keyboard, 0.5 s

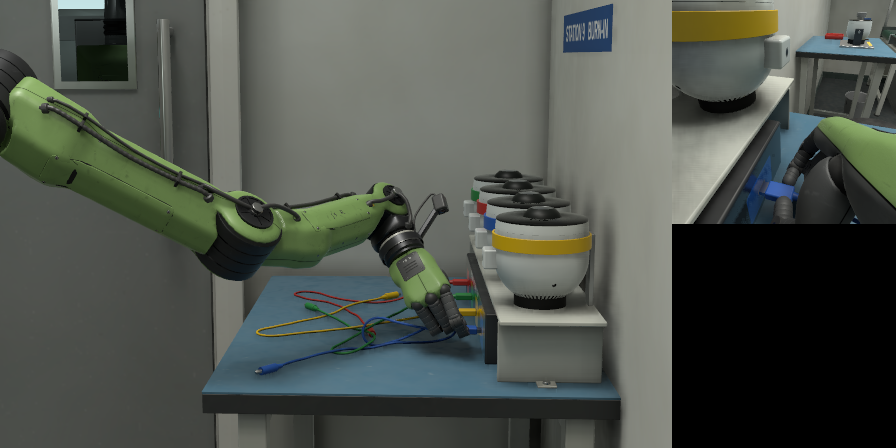R 177 382 1427, 54 84 -1, -4 1 -100, 4, tips 17 33 107, 18 59 109, 7 45 63, -10 43 56. Base. Camera 406, 0 16 99, 100 1 0

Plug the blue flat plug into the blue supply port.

> d9 s1 i1 q1 j1 x4
